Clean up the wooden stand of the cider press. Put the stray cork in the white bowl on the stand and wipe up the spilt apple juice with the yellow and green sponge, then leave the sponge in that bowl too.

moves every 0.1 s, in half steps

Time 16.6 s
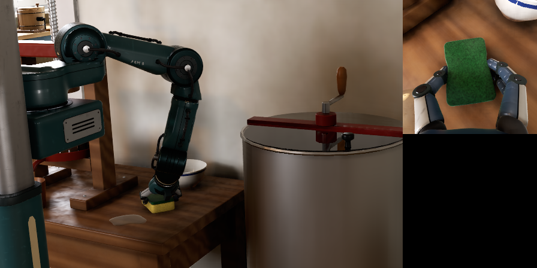C514 R463654677478567571595500530055t500463623i510532623m490533623e483559640

Rt500504499i500494499m500494499
Rt500508499i500491499m500490499
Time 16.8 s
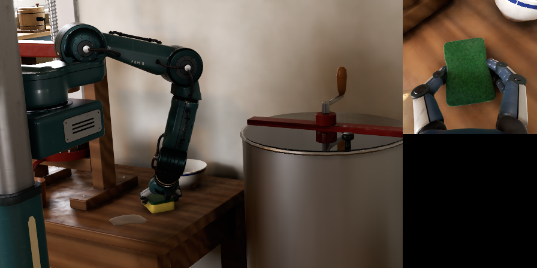C514 R463654677478567571595500530054t500462622i510530623m490532623e483559640

Rt500510500i500491499
Rt500510499i500491499m500491499
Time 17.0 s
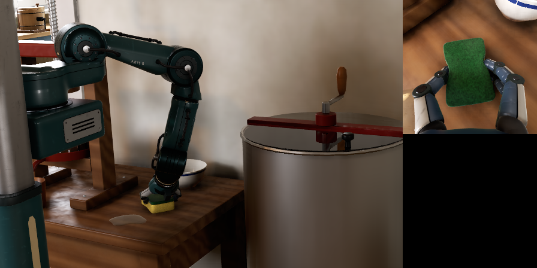C514 R463654677478567571595500530048t500465622i510527623m490529623e483559640

Rt500510499i500492499m500491499
Ri500492499m500491499
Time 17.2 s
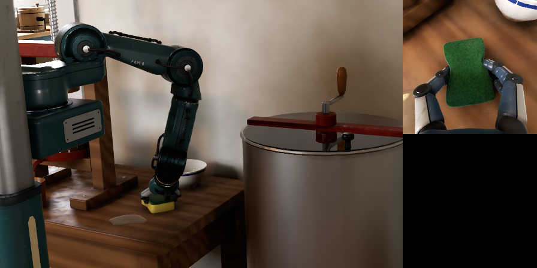C514 R463654677478567571595500530044t500467622i510525623m490527623e483559640

hold
Rt500506499i500495499m500494499
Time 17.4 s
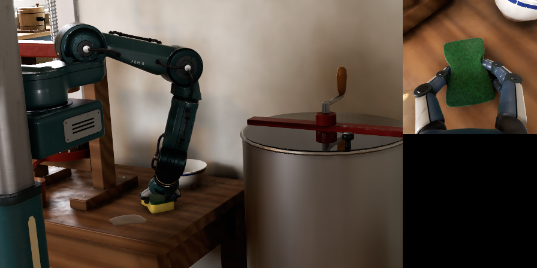C514 R463654677478567571595500530042t500468622i510523623m490525623e483559640

R498490494t500504500i500497500m500496500
R494472485t500503500
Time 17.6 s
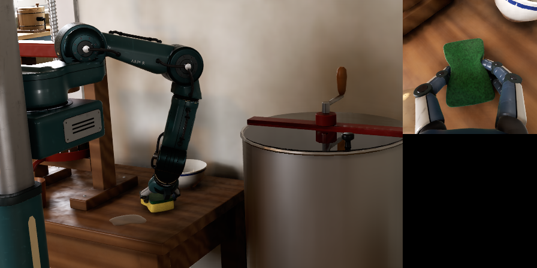C514 R462652676478567571595500530043t500467622i510524623m490526623e484558640

R491466469500502500500t500502500i500498500m500497500
R485476448t500502500e528488455
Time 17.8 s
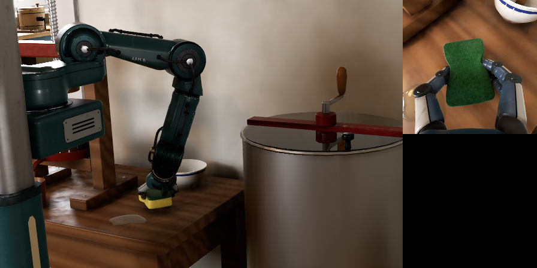C514 R461649672479567571596500529045t500466622i510524624m490527624e485555637

R480488429500502500500e537506433
R477496410500504500500t500503500i500498499
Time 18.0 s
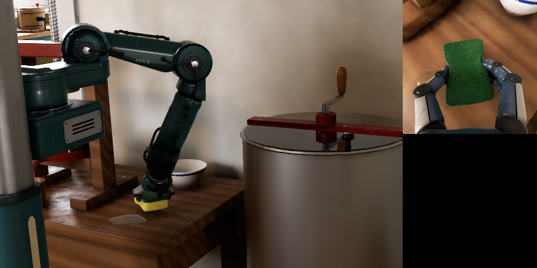C514 R459648664480567571596500528046t500465622i510525624m490527624e490555630

R474502407501504502500m500497499
R472504414501504502500
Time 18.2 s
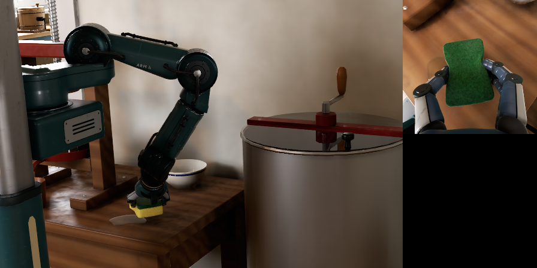C514 R456648653481567572597500526047t500465622i510525623m490527624e493558616

R476502430t500505499i500496499m500496499
R484502451500500500500t500507499i500495499m500493499
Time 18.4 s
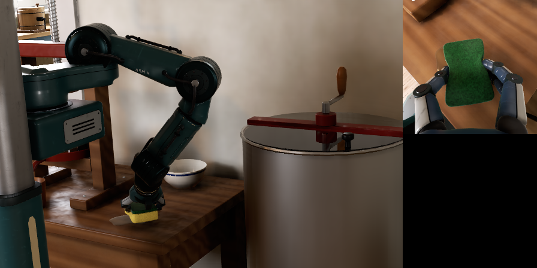C514 R454648646482567572597500525047t500465622i510525623m490527623e494561602

R491502471500500500500t500509499i500493499m500492499
R496500489i500494499
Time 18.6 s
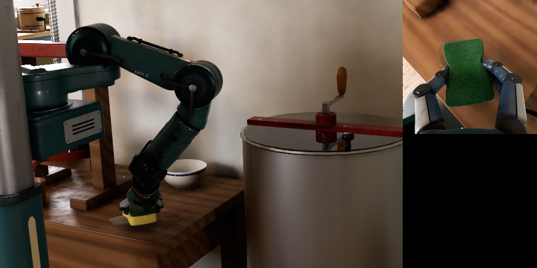C514 R454648644482567572597500524044t500467622i510524623m490526623e494563596

R497500497t500506500i500496500m500495499
Rt500504500
